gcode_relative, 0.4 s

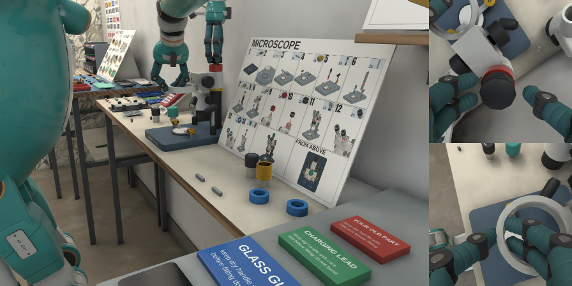R 392 -4 156, 13 51 -85, 97 -25 0, 4, tips 0 -10 145, 12 12 147, -12 12 146. L 538 -7 232, -1 0 -100, 66 75 0, 47, tips 0 32 145, 12 -32 147, -12 -32 147. Base. Camera 34 -898 305, 46 83 -31, 87 -49 0

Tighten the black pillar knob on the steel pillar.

T1 G91 G1 X0.0 Y0.0 Z0.0 A0.0 B0.0 C0.0 S0.0
T2 G91 G1 X0.1 Y-0.3 Z-0.4 A0.1 B0.1 C0.3 S32.9
T2 M100 (thumb) 0.0 -7.5 0.0
T2 M100 (index) 0.0 9.0 0.1
T2 M100 (middle) 0.0 7.5 0.1
